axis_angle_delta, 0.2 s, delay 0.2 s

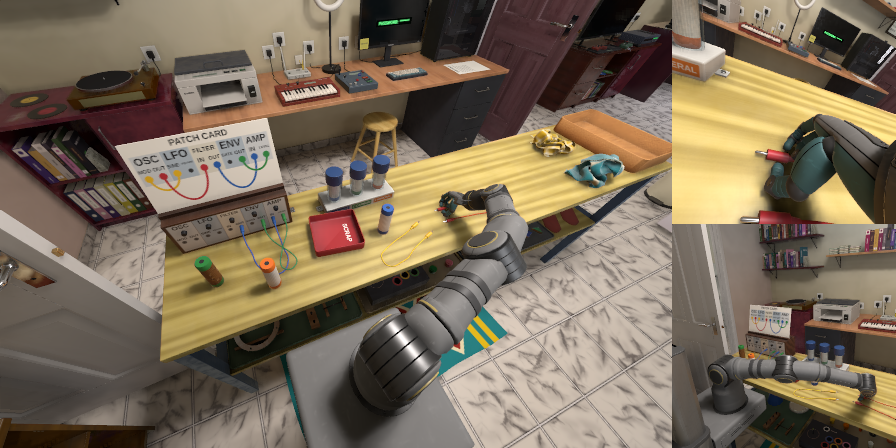R 445 -461 -2, 16 34 -93, 90 -43 -1, 12, tips 14 22 90, 14 57 91, 5 36 62. Base. Camera 10 129 669, 59 -24 -77, -37 -93 0

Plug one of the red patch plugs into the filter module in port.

position: 0.0 0.0 -0.2; gripper: 0.5; thumb: 0.0 0.5 0.0; index: 0.0 -0.4 0.0; middle: 0.0 0.0 -0.1
